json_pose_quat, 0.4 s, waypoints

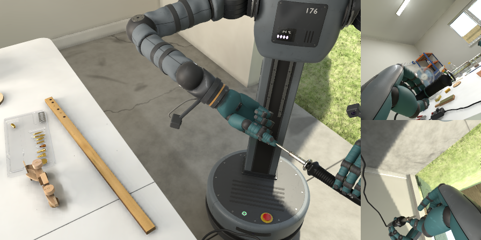R 476 -43 212, 59 81 2, -51 39 -77, 9, tips 15 30 125, 15 65 126, 6 44 74, -10 41 67, -21 39 60. L 576 95 219, 69 -44 -57, -45 37 -82, 15, tips 15 -31 124, 21 -61 125, 4 -61 126, -12 -60 121, -28 -57 109. Camera 1064 -104 771, -73 -17 -67, -22 98 0
{"right": {"position": [0.476, -0.043, 0.212], "rotation": [0.712, -0.553, 0.432, 0.021], "gripper": 0.009, "thumb": [0.015, 0.030, 0.125], "index": [0.015, 0.065, 0.126], "middle": [0.006, 0.044, 0.074], "ring": [-0.010, 0.041, 0.067], "little": [-0.021, 0.039, 0.060]}, "left": {"position": [0.576, 0.095, 0.219], "rotation": [0.237, -0.400, 0.792, -0.396], "gripper": 0.015, "thumb": [0.015, -0.031, 0.124], "index": [0.021, -0.061, 0.125], "middle": [0.004, -0.061, 0.126], "ring": [-0.012, -0.060, 0.121], "little": [-0.028, -0.057, 0.109]}}

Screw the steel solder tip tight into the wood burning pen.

{"right": {"position": [0.491, -0.019, 0.212], "rotation": [0.712, -0.551, 0.435, 0.019], "gripper": 0.010, "middle": [0.006, 0.043, 0.074], "little": [-0.021, 0.039, 0.059]}, "left": {"position": [0.576, 0.096, 0.219], "rotation": [0.236, -0.401, 0.791, -0.396], "gripper": 0.001, "thumb": [0.018, -0.051, 0.117], "index": [0.020, -0.050, 0.122], "middle": [0.004, -0.054, 0.123], "ring": [-0.012, -0.058, 0.121]}}
